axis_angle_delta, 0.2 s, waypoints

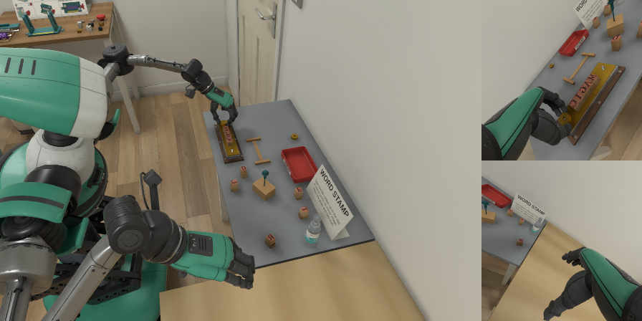R 491 -359 226, 0 0 -100, 100 0 0, 96, tips 15 -12 123, 21 106 124, 4 106 125, -13 107 122, -28 104 102. L 538 303 43, 0 0 -100, -97 26 0, 22, tips 17 -28 124, 24 -64 125, 5 -65 125, -10 -40 60, -22 -40 54. Camera 520 -605 765, 6 69 -72, 99 -10 -1

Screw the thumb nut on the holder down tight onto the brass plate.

right position: 0.0 0.0 0.0
left position: 0.0 -0.1 0.1; rotation: 0.00 0.00 1.00 25.3; gripper: 2.2; thumb: 0.0 -0.1 0.0; index: 0.0 0.1 0.0; middle: 0.0 -0.1 0.0; ring: 0.0 0.0 -0.2; little: 0.1 0.0 -0.1
